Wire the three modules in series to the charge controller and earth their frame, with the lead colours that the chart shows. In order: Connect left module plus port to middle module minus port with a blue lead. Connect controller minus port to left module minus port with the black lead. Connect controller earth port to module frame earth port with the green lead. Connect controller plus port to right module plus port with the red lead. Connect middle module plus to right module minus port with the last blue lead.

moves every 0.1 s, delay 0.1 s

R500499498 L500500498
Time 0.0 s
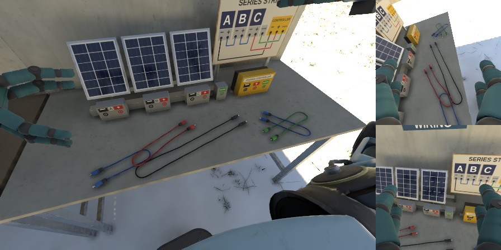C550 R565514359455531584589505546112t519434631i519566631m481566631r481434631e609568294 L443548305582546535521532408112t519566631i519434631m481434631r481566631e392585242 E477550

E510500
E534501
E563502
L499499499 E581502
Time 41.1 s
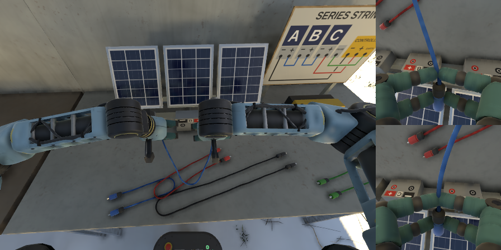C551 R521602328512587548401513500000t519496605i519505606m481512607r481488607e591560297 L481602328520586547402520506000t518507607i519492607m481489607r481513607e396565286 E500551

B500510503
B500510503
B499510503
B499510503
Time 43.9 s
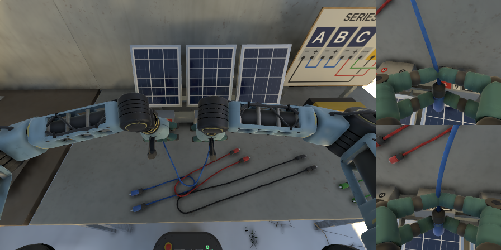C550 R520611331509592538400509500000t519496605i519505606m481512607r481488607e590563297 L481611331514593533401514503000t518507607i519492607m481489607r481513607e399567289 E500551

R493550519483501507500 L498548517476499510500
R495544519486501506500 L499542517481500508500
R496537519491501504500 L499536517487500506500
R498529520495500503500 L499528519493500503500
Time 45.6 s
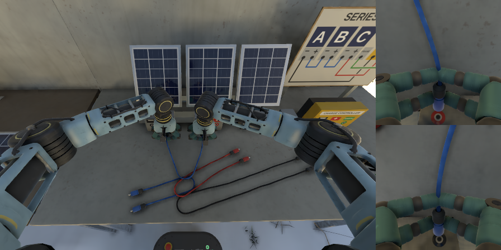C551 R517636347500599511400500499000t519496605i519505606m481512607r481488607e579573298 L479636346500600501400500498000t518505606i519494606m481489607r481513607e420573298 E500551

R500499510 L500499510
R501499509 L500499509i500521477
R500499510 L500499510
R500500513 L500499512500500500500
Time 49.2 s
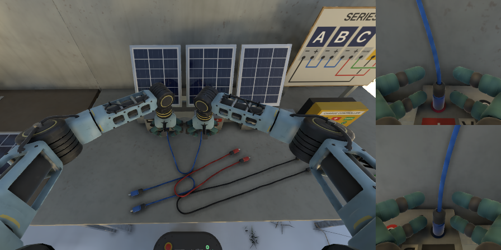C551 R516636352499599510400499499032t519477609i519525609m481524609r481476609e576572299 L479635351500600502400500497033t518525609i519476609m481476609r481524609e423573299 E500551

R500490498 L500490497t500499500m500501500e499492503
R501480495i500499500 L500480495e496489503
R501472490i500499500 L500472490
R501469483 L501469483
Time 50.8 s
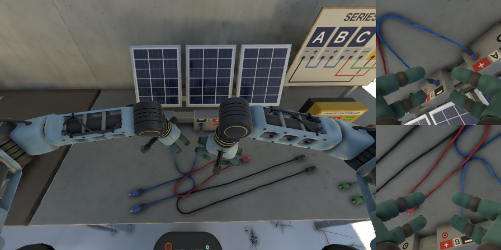C550 R524613308497599510406494533031t519477609i519523609m481523609r481476609e600568289 L490613331520588543437478575030t518523609i519477609m481477609r481523609e404566292 E500551

R505511470496509500500 L512510488516521507500
R504508478497507500500 L509508491512515505500
R502504487 L505504495507509503500
hold
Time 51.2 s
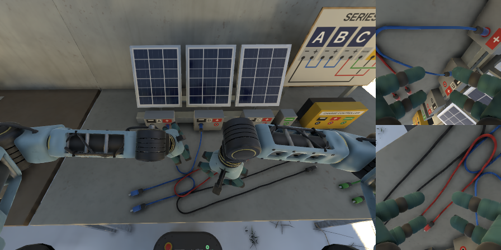C550 R526617298498600506410495544031t519477609i519523609m481523609r481476609e603571285 L495616327527580553462458582030t518523609i519477609m481477609r481523609e404568292 E500551

L500500499
hold
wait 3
L499500500
hold
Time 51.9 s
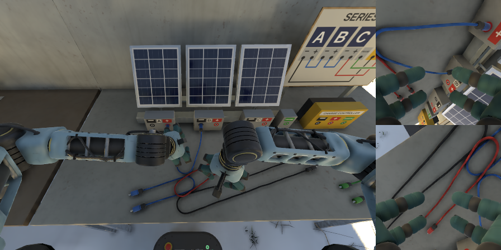C550 R527617295498600505411496546031t519477609i519523609m481523609r481476609e603571285 L496617327528579555468454583030t518523609i519477609m481477609r481523609e404568292 E500551

hold
hold
hold
B500495500
B500486500
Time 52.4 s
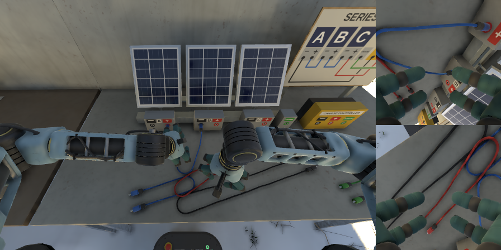C550 R527617295498600505411496546031t519477609i519523609m481523609r481476609e603571285 L496618327528579555468454583030t518523609i519477609m481477609r481523609e404568292 E500551

B500476501
B500467501
B500458501
B499450502
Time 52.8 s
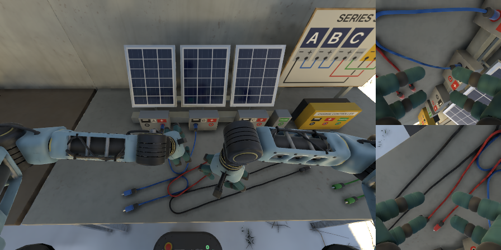C550 R527617295498600505411496546031t519477609i519523609m481523609r481476609e605571285 L496618327529578555468454583030t518523609i519477609m481477609r481523609e406568292 E500551

B499445502
B500441502
B500438502
L501500500 B500436502
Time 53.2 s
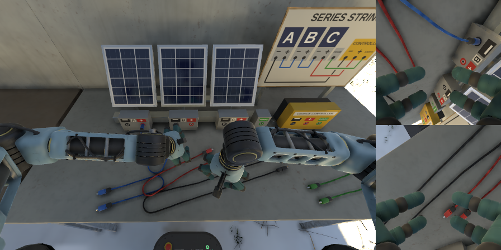C550 R527617296498600505411496546031t519477609i519523609m481523609r481476609e603571285 L496617327528578555468454582030t518523609i519477609m481477609r481523609e404568292 E500551

R501500499 B500436502
B500438502
B499442502
B499447502
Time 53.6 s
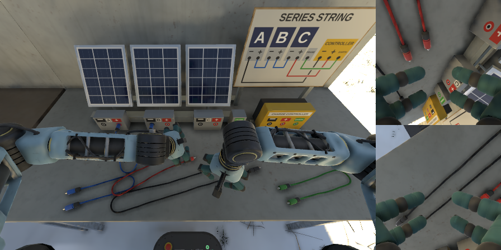C550 R526618295498600505411496546031t519477609i519523609m481523609r481476609e602571285 L495618327528579555468454583030t518523609i519477609m481477609r481523609e404568292 E500551

B499453501
B500460501
B500469501
B500478501
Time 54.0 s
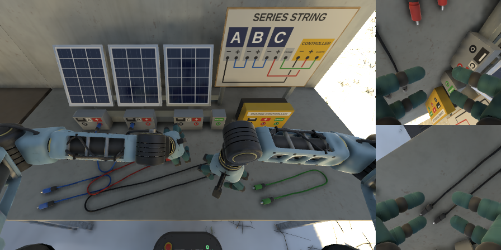C550 R526618295498600505411496546031t519477609i519523609m481523609r481476609e602571285 L495617327528579555468454582030t518523609i519477609m481477609r481523609e403568292 E500551

B500488500
hold
hold
hold
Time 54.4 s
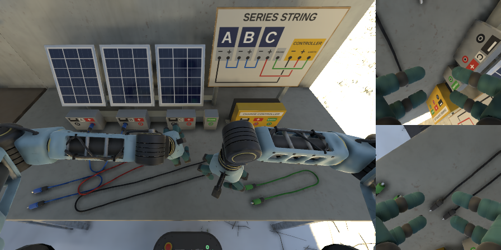C550 R526618295498600505411496546031t519477609i519523609m481523609r481476609e602571285 L495617327528579555468454583030t518523609i519477609m481477609r481523609e403568292 E500551

hold
hold
hold
hold
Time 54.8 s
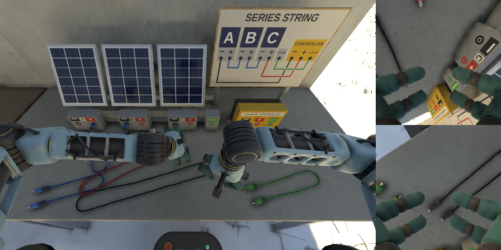C550 R527617295498600505411496546031t519477609i519523609m481523609r481476609e603571285 L496618327528579555468454583030t518523609i519477609m481477609r481523609e404568292 E500551

hold
R500503502500505500500 L500499502
R502507506499511500500 L501499505
R505513512499519500500 L502499510500499499500
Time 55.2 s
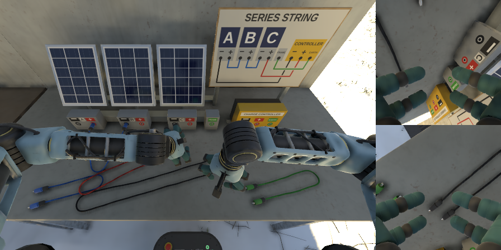C550 R527618295498600505412496546031t519477609i519523609m481523609r481476609e603571285 L496618327528579555468454583030t518523609i519477609m481477609r481523609e404568292 E500551

R507518516498527500500 L502500515
R508523521498534500500 L502500519499499498500
R508525523498538500500 L502499521
R508524522498536500500 L502499520500499498500
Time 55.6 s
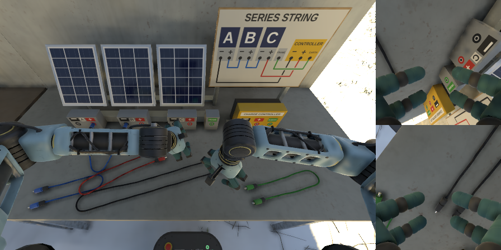C550 R529624301499600502431498572031t519477609i519523609m481523609r481476609e603574283 L496618332528579555466455583030t518523609i519477609m481477609r481523609e405567293 E500551

R507521519499532500500 L502499517500499499500
R505516514500524500500 L501499512500499499500
R503511509500516500500 L501499508
R502505504500509500500
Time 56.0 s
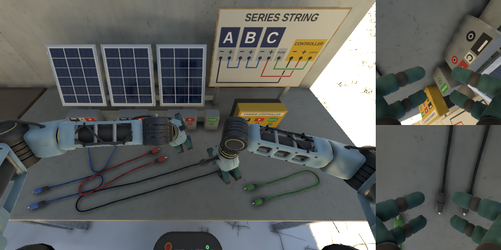C551 R531632309500600500465500594031t519477609i519523609m481523609r481476609e603578282 L497617339529579555465456582030t518523609i519477609m481477609r481523609e407567293 E500551

hold
R500500500
hold
hold
hold
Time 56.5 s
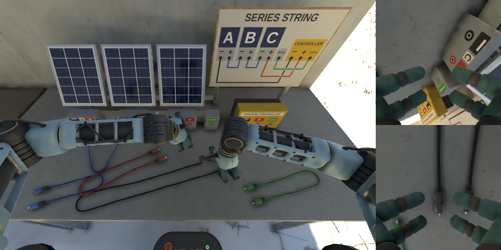C550 R532634310500600500473500596031t519477609i519523609m481523609r481476609e603578281 L497617340529578555464456582030t518523609i519477609m481477609r481523609e407567294 E500551

hold
R500505499t500501499i500498499m500498499r500502499
R500511499500499499500t500506497i500491496m500491496r500509496
R500515499t500502499i500496498m500496498r500504498
R500515499t500507497i500490495m500490495r500510495
R500515499t500499502i500503503m500503503r500497503
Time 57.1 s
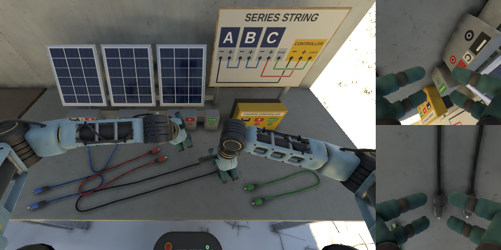C550 R532636310500600500472500596023t519480607i519519607m481519607r481481607e602579281 L497617340529578555464456582030t518523609i519477609m481477609r481523609e407567294 E500551

R500516499i500504503m500504503r500496503
R500516499
R500514499t500504500i500496501m500496501r500504501
R500509499t500505500i500496500m500496500r500505500
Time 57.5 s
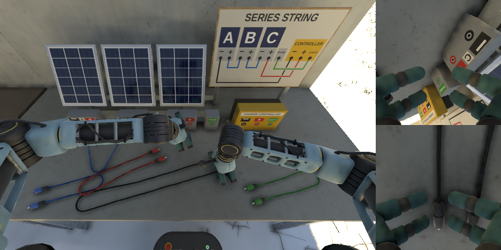C550 R532642310501600500472501596023t519480609i519519608m481519608r481480608e602581280 L497617340529578555464456582030t518523609i519477609m481477609r481523609e407567294 E500551

Rt500505500i500495500m500495500r500505500
Rt500505500i500496500m500495500r500505500
Rt500505501i500496501r500505501
Rt500504501i500496501m500501501r500500501
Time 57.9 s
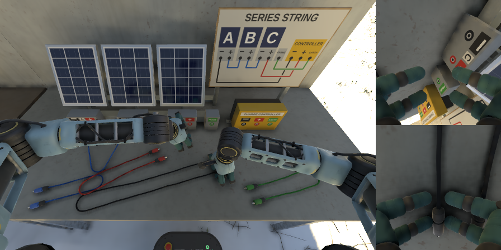C550 R532645310500600500472500596013t519485609i519515608m481515609r481485609e601582280 L497617340529578555464456582030t518523609i519477609m481477609r481523609e407567294 E500551

Rt500505500i500495500m500501500r500499500
Rt500505500i500495500
Rt500505500i500495500
Rt500505500i500495500
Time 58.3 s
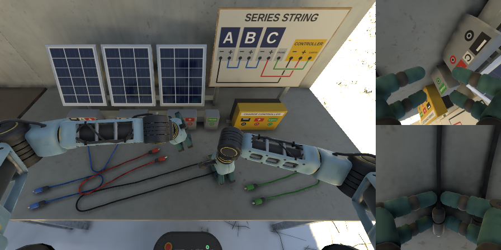C550 R532645311501600500472500596002t519492609i519510609m481515609r481485609e601582280 L497617340529578555464456582030t518523609i519477609m481477609r481523609e407567294 E500551

Rt500503498i500495497m500495497r500505497
Rt500511490i500484486m500483487r500517487
R500502499t500516483i500476474m500476476r500524476
Rt500518481i500475470m500475473r500524473
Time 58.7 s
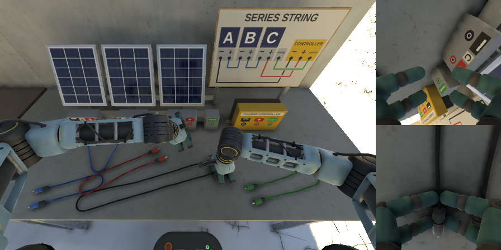C550 R532645310500600500472500596000t519493609i519509609m481513608r481487608e602582280 L497617340529578555464456582030t518523609i519477609m481477609r481523609e407567294 E500551

R500499499t500517482i500476471r500523474
R500489499t500516484i500478473e502493503
R502478499500499500500t500515485i500478475 L501500498499500500500
R511473500500498500500 L507502495496500502500
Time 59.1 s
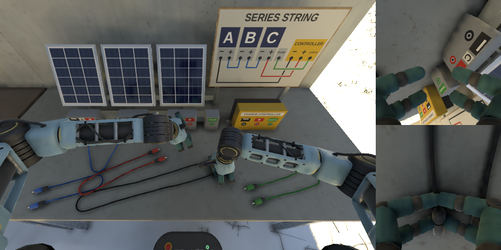C550 R532644310500600500472500596000t519495606i519506606m481512607r481488607e602582280 L497617340529578555464456582030t518523609i519477609m481477609r481523609e407567294 E500551

R523474500500497500500 L516504491491500505500
R540478501500495500500 L529507485485500508500
R554482503500493500500 L539510480480500511500
R563485503500491500500r500523474 L546514476475500513500
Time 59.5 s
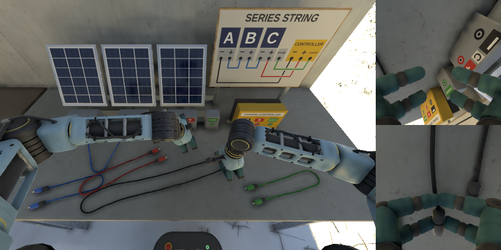C550 R539635311500600500469500595000t519495607i519505606m481512607r481488607e609576277 L503619338525585547466462586030t518523609i519477609m481477609r481523609e414567297 E500551

R565485503500491500500 L549519473473500514500
R559486502500492499500 L546523474475500513500
R550488502500493499500 L540525477478500511500
R536491502500495499500i500479476 L529522482483500509500
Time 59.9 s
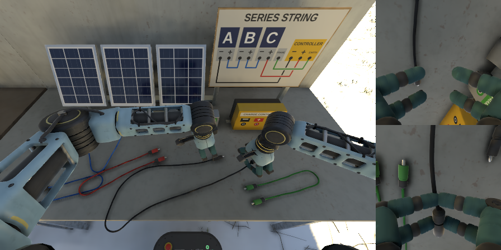C550 R561630312500600500458500591000t519495607i519505606m481512607r481488607e620566264 L518626328509598517471486595030t518523609i519477609m481477609r481523609e438568303 E500551

R524494501499497499500 L520517487488500506500
R512496500 L510510493
R504498499500499500500
hold
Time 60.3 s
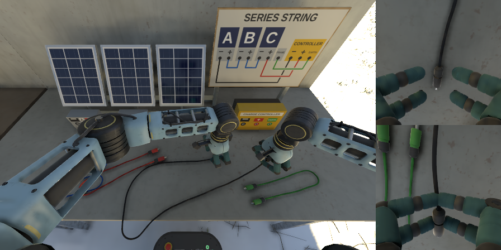C550 R572628313500600500454500589000t519496606i519505606m481512608r481488607e623561257 L527633323500600500471500596030t518523609i519477609m481477609r481523609e454571301 E500551

hold
L499499499500500500500
hold
hold
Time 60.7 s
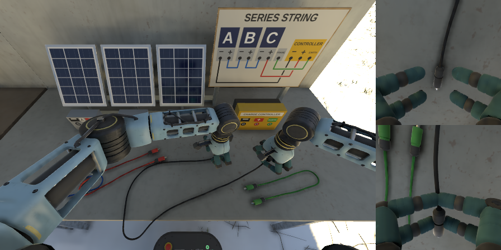C550 R573627313500600500453500588000t519496606i519505606m481512608r481488607e624561257 L528634323500600500471500596030t518523609i519477609m481477609r481523609e454571301 E500551

hold
hold
R498499500
R497499500 L498500500
hold
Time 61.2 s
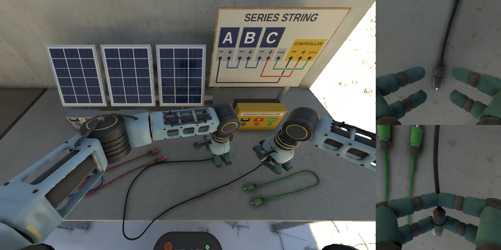C550 R572627313500600500453500588000t519496606i519505606m481512608r481488607e624561257 L528634323500600500471500596030t518523609i519477609m481477609r481523609e454571301 E500551

hold
hold
hold
L499508499500505500500
L499517500500510500500
